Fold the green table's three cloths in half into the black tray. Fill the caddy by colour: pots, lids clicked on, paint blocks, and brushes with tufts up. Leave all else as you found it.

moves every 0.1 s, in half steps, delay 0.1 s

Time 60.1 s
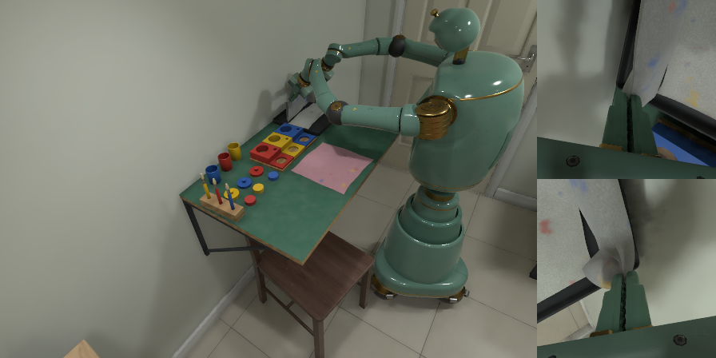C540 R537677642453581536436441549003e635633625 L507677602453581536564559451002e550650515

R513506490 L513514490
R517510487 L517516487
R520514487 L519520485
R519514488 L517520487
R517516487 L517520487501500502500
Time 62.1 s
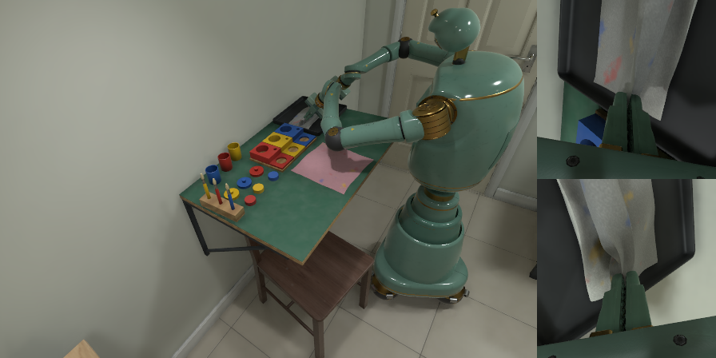C540 R555696628450578538438438547003e648641635 L524697589450578538562563453002e546668497

R517518487 L517518487501500502500
R517518487501500502500 L517518487
R516518488 L516516488
R514516489501500502500 L514512489501500502500
R511512492 L511512492
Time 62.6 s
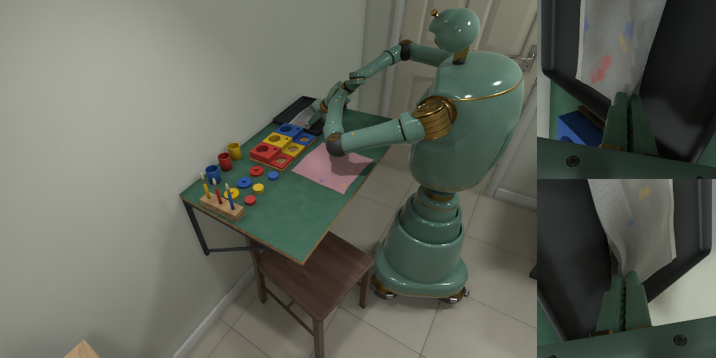C540 R559701625449577538439436547003e650643636 L528701586450577539561564453002e546671494

R508508494e500494500 L508508494
L505502496
R502500499
hold
hold
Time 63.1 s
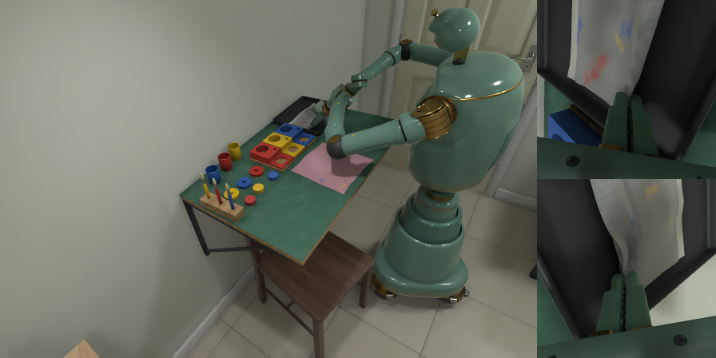C540 R560703624449577539439436547003e650643637 L530703584449577539561564453002e546673493

R500496500501500502514 L500498500500500500514
L500496500
R503496500
hold
L502498499
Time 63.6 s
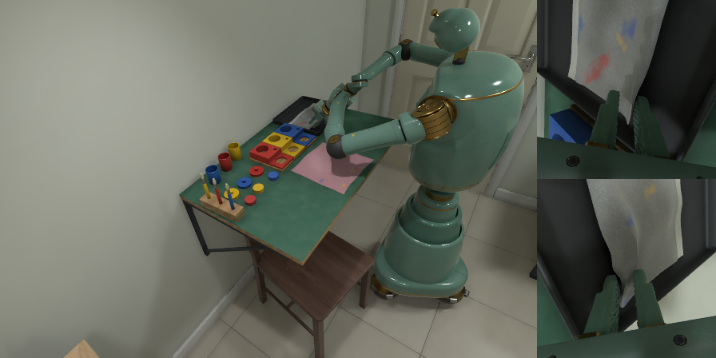C540 R561703624449576539439435546017e650643637 L530703584449577539561564453016e546672493

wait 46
L502498499
R506494495 L506494495
R511490492500500500504 L511490492500500500504
R517484487 L517484487
R522480483 L522480483
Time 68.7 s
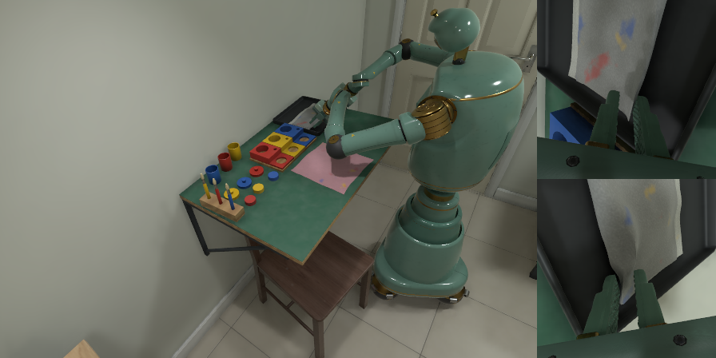C540 R562701623449576539439435546021e651641637 L532702583449577539561564453020e546672492

R524478482499500498500 L524478482
R524476482498500497500 L522476483499500498500
R522476483496500495500 L521476484496500495500
R521474484497500492504 L521476484495500494500
R521474484497500492500 L521474484494500495504
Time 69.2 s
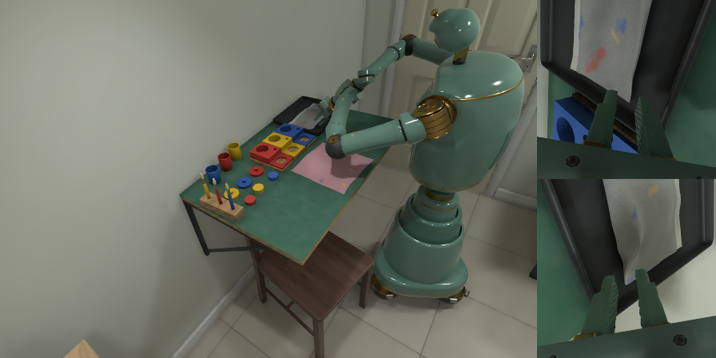C540 R568695618450578537438438548021e653636638 L538695579451578538562562453020e545670491

R521472484495500494500 L521472484494500495503
R519472485495500494500 L521472484494500492500
R517470487495500494500 L517470487494500492500
R516472488495500494500 L516472488495500494500
R514474489495500494500 L514474489496500495500
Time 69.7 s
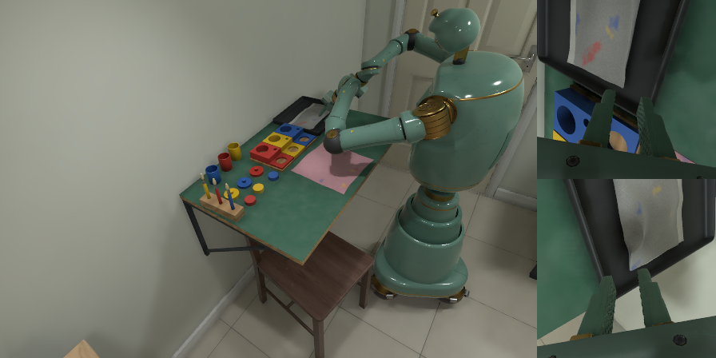C540 R573688615455582534435443550025e655632639 L542689575455582535565557450024e543665492

R511480492 L511480492496500495500
R508486494498500497500 L508484494498500497505
R505492496
hold
L500500500499500498497
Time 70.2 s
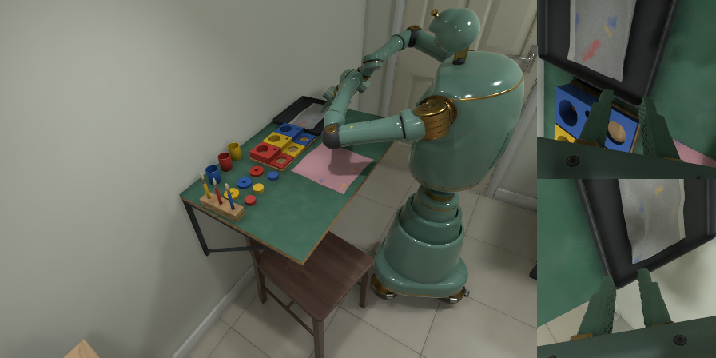C540 R575684613458585532432447551025e656628639 L545684573458585533567553448028e542660492

hold
hold
hold
hold
B500502505
B501507519
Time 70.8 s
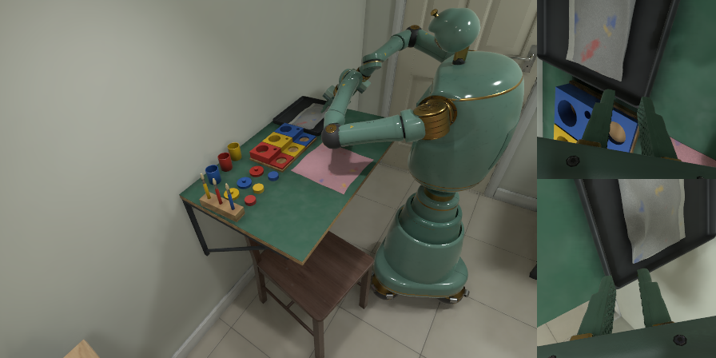C540 R575684613458585532432447551025e656628638 L545684573458585532567553448025e542660492

B501512535
B500514541
B500512535
R504498502 B500507520
L506498505
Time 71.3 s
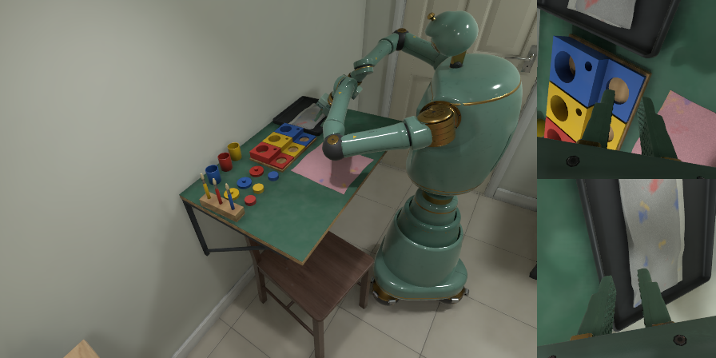C540 R560684596454585527427447543025e636628632 L534684553455585528573553457025e541660473

hold
hold
hold
hold
hold
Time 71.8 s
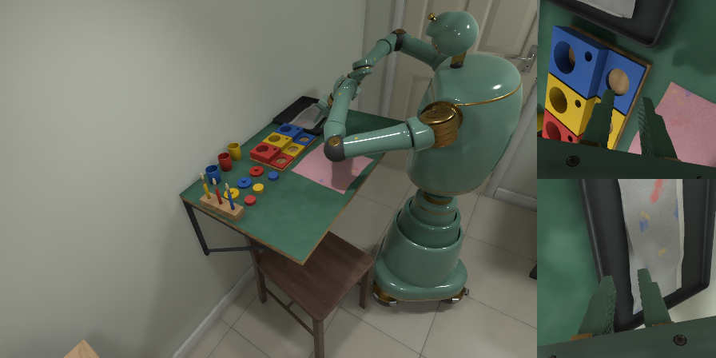C540 R559684596454585527427447543025e636628632 L534684553455585527573553457025e541660473

R503500480498502497506 L499500483498502497504
R502500456494504492500 L496500458494502492505
R501502429493504488500 L492502433493504488500
R502504413491506484504 L491504422491506484504
R504504409489506483500 L491506416488506484500
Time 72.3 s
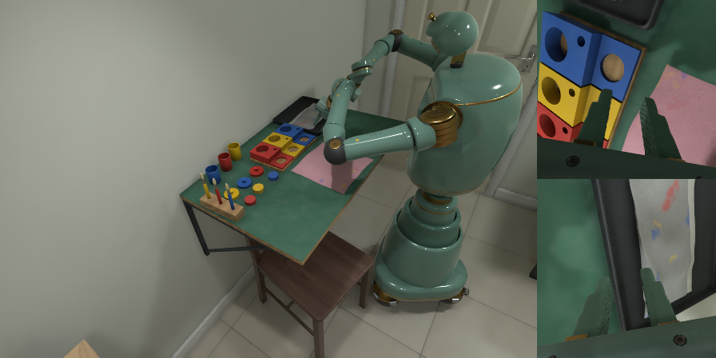C540 R560684585461589524425454547035e627627624 L533684543461589525575546453034e540658461

R505506411489506483504 L493506418487506483504
R505508414488508484500 L494506419488508481500
R503508415488508484503 L492508420488508481503e512498436
R503508418487506483500 L492510423488506484500
R504510419487506483504 L493512425488506484504
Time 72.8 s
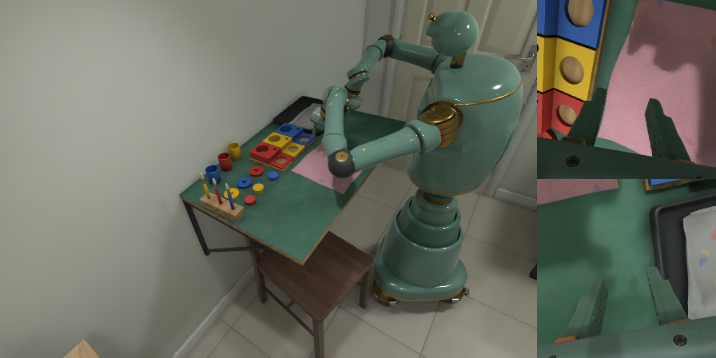C540 R560686561477596516422472556042e614629610 L531686521477596516577528443041e542656443

R503512422489506483500 L494512426487506483500
R502514423491506484500 L495514428487506483500
R501524426489506486500 L495524431489504486500
R501536429489504488504 L495534434490502487504
R500542437490502490500 L495542441490502487500
